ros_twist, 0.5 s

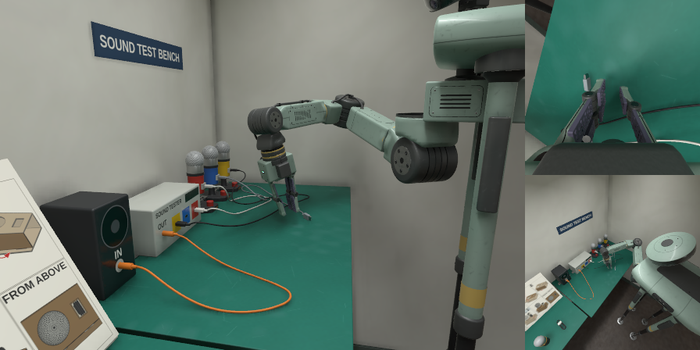R 554 51 848, -16 -20 -97, 58 77 -26, 23. Base. Camera 169 897 1145, 47 -86 -22, -88 -48 -1

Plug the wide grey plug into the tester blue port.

twist: {linear: {x: -0.015, y: -0.068, z: -0.049}, angular: {x: 0.00, y: 0.00, z: -0.01}}
gripper: {position: 0.020}
cmd_vel: {linear: {x: 0.000, y: 0.000}, angular: {z: 0.000}}
